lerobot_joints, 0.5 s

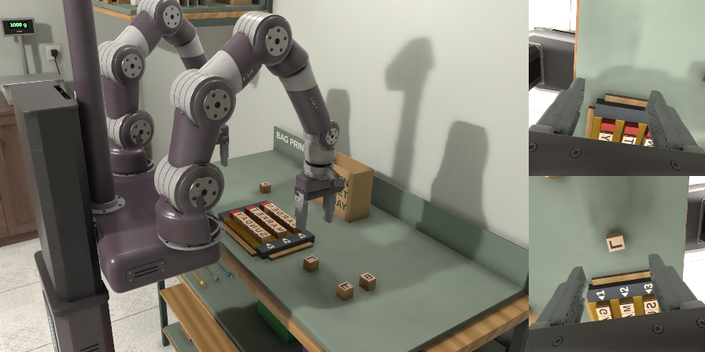R joints -5 13 29 108 0 31 -87, 391 -158 960, -1 0 -100, -100 -2 1, 70. L joints 18 -1 42 111 0 29 -108, 332 279 961, 0 0 -100, 100 0 0, 70. Torso joints 724. Base. Camera -261 -966 1526, 49 78 -40, 85 -53 2
{"right_j1.pos": -5.1, "right_j2.pos": 12.8, "right_j3.pos": 28.5, "right_j4.pos": 108.0, "right_j5.pos": 0.5, "right_j6.pos": 31.4, "right_j7.pos": -86.6, "right_grip.pos": 75, "left_j1.pos": 18.4, "left_j2.pos": -1.5, "left_j3.pos": 41.7, "left_j4.pos": 110.8, "left_j5.pos": 0.1, "left_j6.pos": 29.2, "left_j7.pos": -108.3, "left_grip.pos": 75, "t1.pos": 724.2, "forward.pos": 0.0, "left.pos": 0.0, "turn_left.pos": 0.0}

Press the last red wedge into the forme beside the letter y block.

{"done": true}
